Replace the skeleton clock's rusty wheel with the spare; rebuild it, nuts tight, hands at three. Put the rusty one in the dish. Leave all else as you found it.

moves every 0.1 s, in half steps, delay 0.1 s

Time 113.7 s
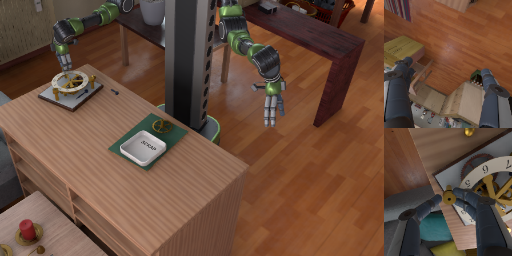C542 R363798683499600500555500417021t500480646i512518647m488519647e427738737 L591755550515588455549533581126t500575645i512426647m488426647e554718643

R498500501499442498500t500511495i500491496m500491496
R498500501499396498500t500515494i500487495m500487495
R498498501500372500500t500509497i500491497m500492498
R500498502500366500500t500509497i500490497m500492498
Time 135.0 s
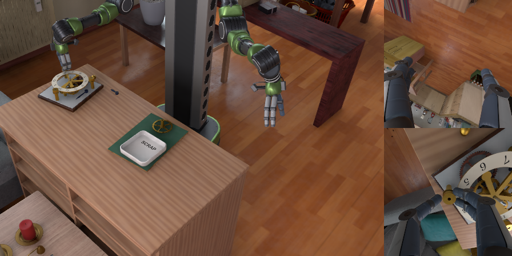C542 R363797683499600500551500414021t500480646i512518647m488519647e426738736 L591755550515588455549533581126t500575645i512426647m488426647e554718643

R497500503499420498500t500509495i500492496m500491496
R498500501499382498500t500509496i500492497m500491497
R500498502500368500500t500511496i500490496m500489496
R500498502500364500500t500512496i500489496m500488496
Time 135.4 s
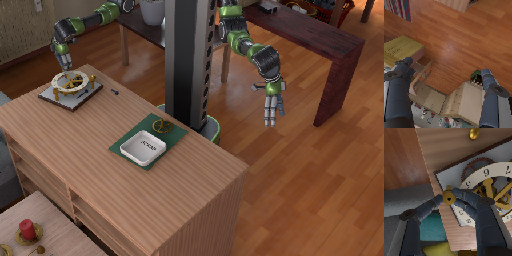C542 R363798683501600500576499435016t500483644i512516646m488518646e430739740 L591755550515588455549533581126t500575645i512426647m488426647e554718644

R500498502500366502500t500513495i500489496
R500498502498368501500m500488496
R500498500498372501500
R500498502498402501500t500506498i500495499m500495499
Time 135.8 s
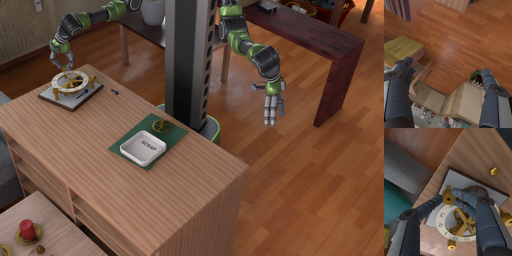C542 R363798683501600501599499512015t500483644i512514646m488516646e437741750 L590755550515588455549533581126t500575645i512426647m488426647e554718643

Rt500501500i500501500m500501500
R500498502498506501500t500498500i500502500m500502500
R499498504498562500500t500498500i500503500m500503500
R499498504500602500500t500497500i500504500m500504500
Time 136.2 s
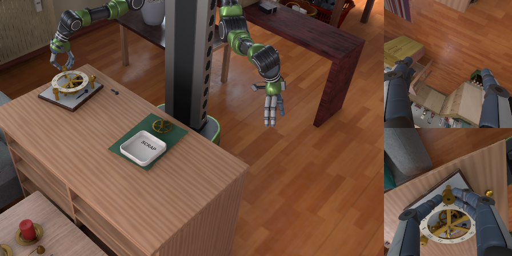C542 R363798683500600500587500548018t500481644i512516646m488518646e439741752 L591754550515588455549533581126t500575645i512426647m488426647e554718643

R499498504500622502500t500497500
R498498501500630502500
R500498502500634502500i500503500m500502500
R500498502500634502500t500502501i500497500m500495500
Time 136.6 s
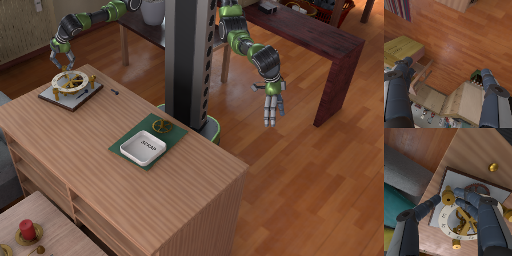C542 R363798683501600500600499492025t500478644i512519646m488521646e435740747 L591755550515588455549533581126t500575645i512426647m488426647e554718643

R500498502502634500500m500495500
R500498502502612500500t500503501
R500498502502568500500t500504500m500499500
R499500504500506498500t500503499m500497499
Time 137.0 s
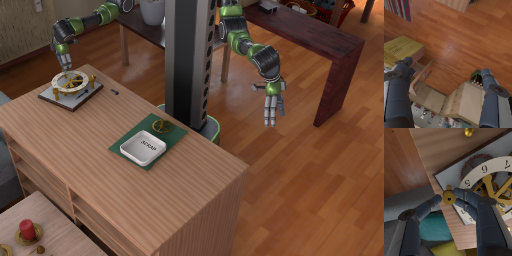C542 R363797683499600500555500417022t500480645i512517646m488519647e427738737 L591755550515588455549533581126t500575645i512426647m488426647e554718643

R497500503499442498500t500507497i500495498m500492497
R498500501499396498500t500509496i500492498m500490497
R500500502500372500500t500509496i500491497m500490497
R500498502500366500500t500510496i500491497m500490497
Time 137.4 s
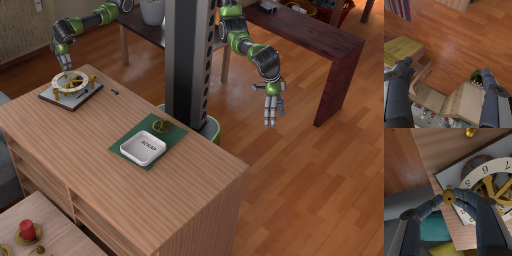C542 R363798683500600500564500423017t500483644i512517646m488518646e429739739 L591755550515588455549533581126t500575645i512426647m488426647e554718644

R500498502500366500500t500511495i500491496m500489496
R500498502498368500500t500512495i500491496m500489496
R500498502498372501500t500514495i500490497m500487496
R500498502498388501500i500490497m500488496
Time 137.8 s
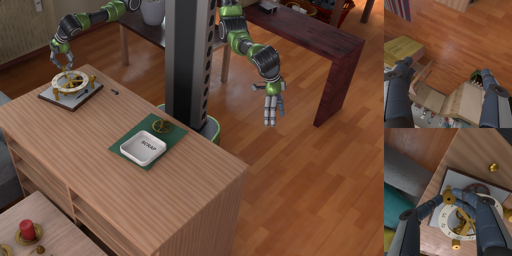C542 R363798683501600501600499504015t500483644i512515645m488517646e436741749 L591755550515588455549533581126t500575645i512426647m488426647e554718643

R500496502497426503500
R500494502
hold
hold
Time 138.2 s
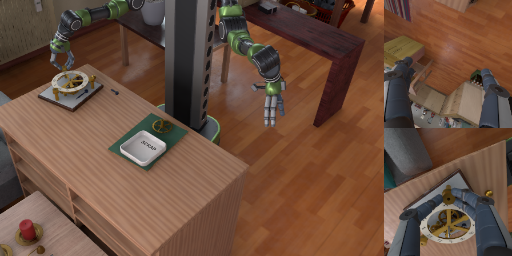C542 R363797683500600501585500552015t500483644i512514646m488516646e439741753 L591755550515588455549533581126t500575645i512426647m488426647e554718643

hold
Rt500513495i500491496m500489496
R500498502500508500500t500506498i500496498m500495498
R499500504500544500500t500499500i500501500m500501500
R501500504500584500500t500498500i500502500m500502500
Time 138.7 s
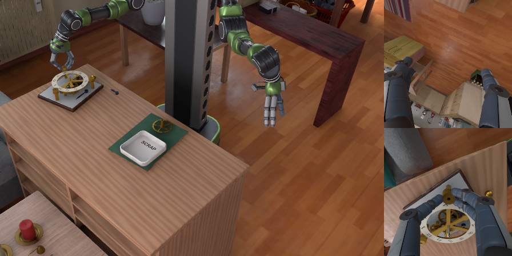C542 R363797683500600500586500552016t500483644i512515646m488517646e440741753 L591754550515588455549533581126t500575645i512426647m488426647e554718643

R501500504500614500500t500497500i500503500m500503500
R499500504500626500500t500497500i500504500m500504500
R497498503500632502500t500496500i500506500m500505500
R497498503500634502500t500498501i500499501m500498500
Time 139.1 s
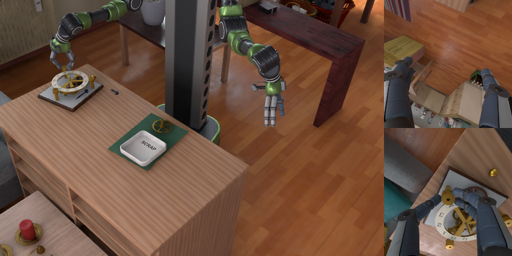C542 R363798683501600500600499494023t500479645i512518646m488520646e436741748 L591755550515588455549533581126t500575645i512426647m488426647e554718643

R500498502500634502500t500502500i500498500
R501498502500630500500t500500501i500500501m500499500
R501498502502594500500t500504500i500500501m500496500
Rt500504500i500501500
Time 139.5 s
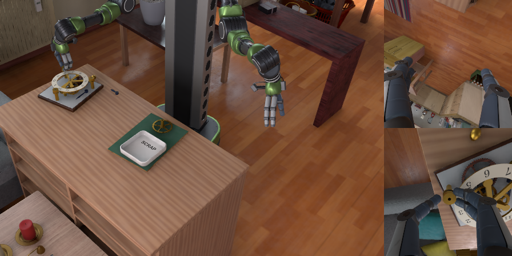C542 R363797683499600499563500423024t500478645i512518646m488520647e428739738 L591755550515588455549533581126t500575645i512426647m488426647e554718643

R500500502500478498500t500502499i500498499m500498499
R500500502499420498500t500507497i500493497m500494497
R500500502499382498500t500510496i500490497m500491497
R500498502500370500500t500511496i500490497m500491497
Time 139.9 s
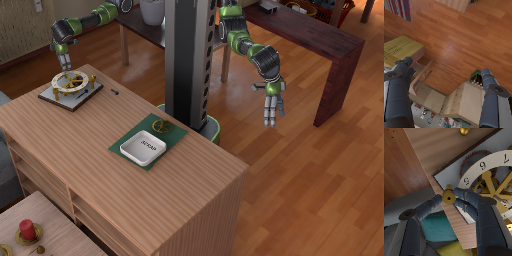C542 R363797683500600500556500417020t500481645i512518646m488519646e428738738 L590755550515588455549533581126t500575645i512426647m488426647e554718643

R500498502500366500500t500512496i500490497m500490497
R500498502500366502500t500513494m500489496
R500498502498368501500
R500498502498372501500t500514494i500490496m500489496
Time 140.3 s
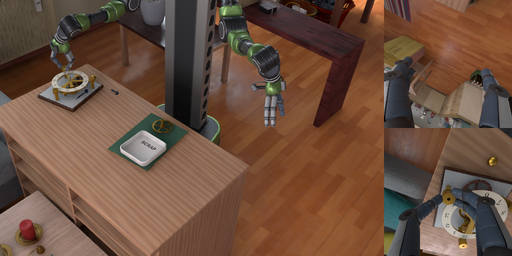C542 R363798683501600501600499491016t500482644i512515646m488517646e435740748 L591754550515588455549533581126t500575645i512426647m488426647e554718643

R500496502498402501500
R500494502498444501500
R500494502
hold
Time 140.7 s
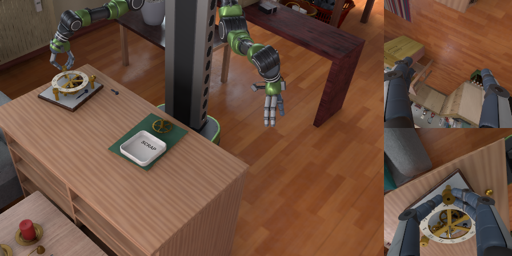C542 R363797683501600501587499549016t500482644i512515645m488516646e439741752 L591754550515588455549533581126t500575645i512426647m488426647e554718643

R500494502
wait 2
R500496502t500510497i500493498m500492498
R500498502500510500500t500503499i500498499m500498499
R499498504500544500500t500499500i500501500m500501500
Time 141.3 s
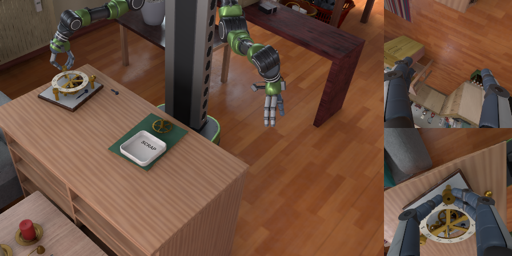C542 R363797683500600500585500553017t500482644i512515646m488517646e439741753 L590754550515588455549533581126t500575645i512426647m488426647e554718643

R501500504500584500500t500498500i500502500m500502500
R501500504500612502500t500497500i500503500m500503500
R499500504500626502500t500497500i500503500
R498498501500632502500
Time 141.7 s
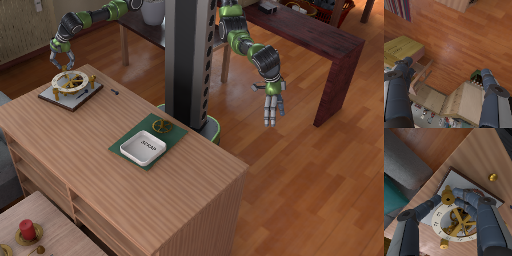C542 R363797683501600500599499514021t500479644i512517646m488519646e438741750 L591754550515588455549533581126t500575645i512426647m488426647e554718643

R498498501500634502500t500500501i500499500m500498500
R500498502500634500500t500502501i500497500m500496500
R501500504502630500500i500498501
R501498504502596499500t500504501i500502501
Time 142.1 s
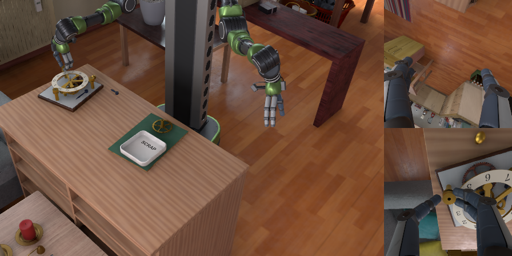C542 R363797683500600499578500437023t500478645i512518646m488519646e430739741 L591755550515588455549533581126t500575645i512426647m488426647e554718643

R499498504502548499500t500501500i500501500m500499500
R498500501500478498500t500504499i500496499m500496499
R498500501499420498500t500509496i500491497m500491497
R498500501498382500500t500515493i500487495m500487495
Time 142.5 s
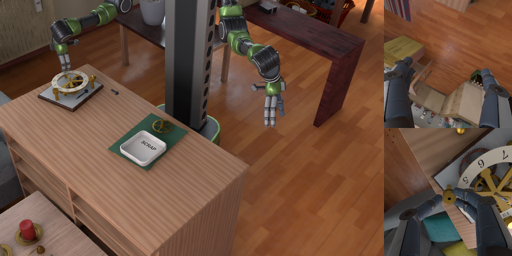C542 R363797683500600500556500417018t500482645i512517646m488518646e426738736 L591755550515588455549533581126t500575645i512426647m488426647e554718643

R500500502500370500500t500513494
R500498502500366500500t500513495i500487496m500488496
R500498502500366500500
R500498502498368501500
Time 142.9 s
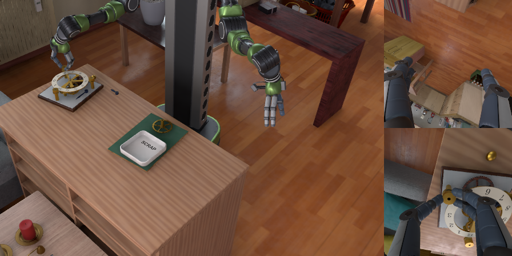C542 R363797683501600501598499481015t500484644i512515646m488516646e434740745 L591755550515588455549533581126t500575645i512426647m488426647e554718643

R501498502498374501500
R500496502498402501500
R500494502498444501500
hold
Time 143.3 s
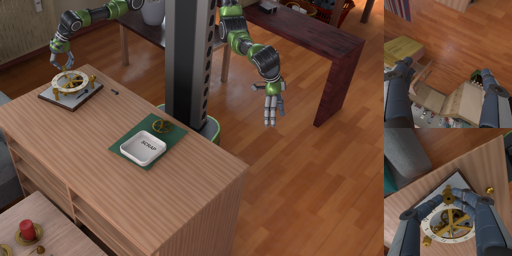C542 R363797683500600501587499549015t500483644i512515646m488515646e439741752 L591755550515588455549533581126t500575645i512426647m488426647e554718643

hold
hold
Rt500513495i500489496m500490497
R499498504t500506498i500495498m500495498
R499500504500508500500t500499500i500501500m500500499
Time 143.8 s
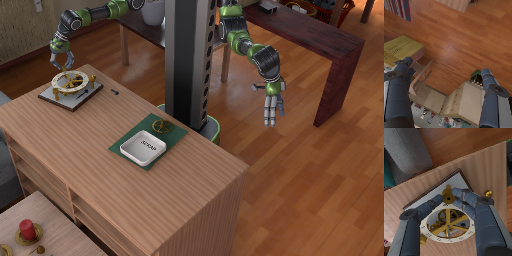C542 R363797683500600500585500553015t500483644i512515646m488515646e439741753 L591754550515588455549533581126t500575645i512426647m488426647e554718643

R499500504500544500500t500498500i500502500m500502500
R499500504500584500500t500497500i500503500m500503500
R499500504500614500500t500497500i500504500m500504500
R499500504500626502500t500495500i500507500m500506500
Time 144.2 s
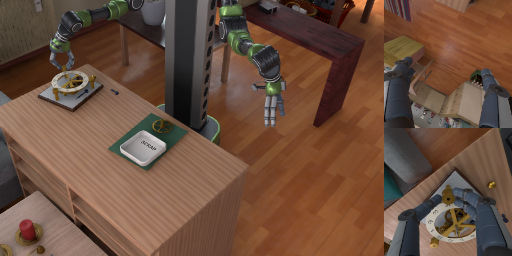C542 R363797683501600500597499523021t500479645i512517646m488518646e438741752 L591755550515588455549533581126t500575645i512426647m488426647e554718643

R499498504500632502500t500495500
R500498502500634502500t500501501i500498500m500498500
R500498502500634500500
R500498502500630500500
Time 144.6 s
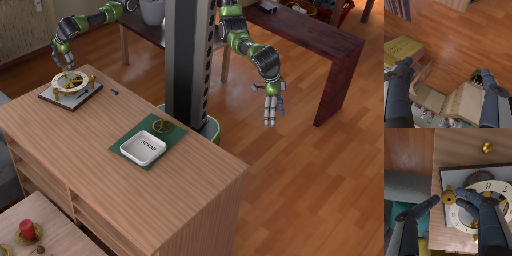C542 R363797683500600499589500454029t500475645i512522646m488522646e432740744 L591755550515588455549533581126t500575645i512426647m488426647e554718643

R499498504502596500500t500505500i500496500m500496500
R499498504502546499500t500502500i500499500m500499500
R500500502500478498500t500506498i500496499m500496499
R500500502499420498500t500510496i500492497m500492497
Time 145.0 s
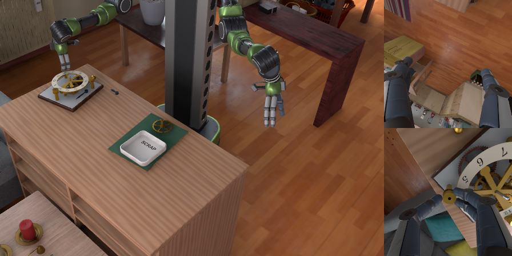C542 R363797683499600500547500412020t500481645i512518647m488519647e426738735 L591755550515588455549533581126t500575645i512426647m488426647e554718643

R500500502500384500500t500514493i500488495m500488495
R500498502500370500500t500511495i500490496m500491497
R500498502500366500500t500511495i500490496m500490496
R500498502500364500500
